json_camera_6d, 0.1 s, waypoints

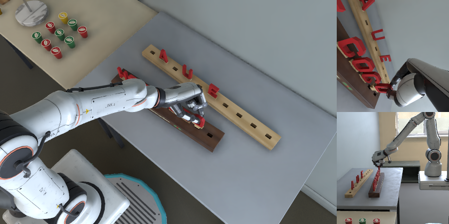R 111 13 979, 57 65 50, 61 -74 27, 0, tips 21 50 176, 24 77 178, 9 65 89, -14 61 80, -31 59 72. Base. Camera 1035, -2 -43 -90
{"arm": {"position": [0.111, 0.013, 0.979], "rotation": [-0.547, -0.155, 0.823, 0.612, -0.745, 0.266], "gripper": 0.000, "thumb": [0.021, 0.050, 0.176], "index": [0.024, 0.077, 0.178], "middle": [0.009, 0.065, 0.089], "ring": [-0.014, 0.061, 0.080], "little": [-0.031, 0.059, 0.072]}, "base": [0.000, 0.000, 0.000]}

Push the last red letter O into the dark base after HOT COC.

{"arm": {"position": [0.113, 0.013, 0.984], "rotation": [-0.544, -0.157, 0.825, 0.613, -0.746, 0.262], "gripper": 0.000, "thumb": [0.023, 0.066, 0.171], "index": [0.026, 0.061, 0.172], "middle": [0.009, 0.064, 0.089], "ring": [-0.014, 0.060, 0.080], "little": [-0.030, 0.059, 0.073]}, "base": [0.000, 0.000, 0.000]}
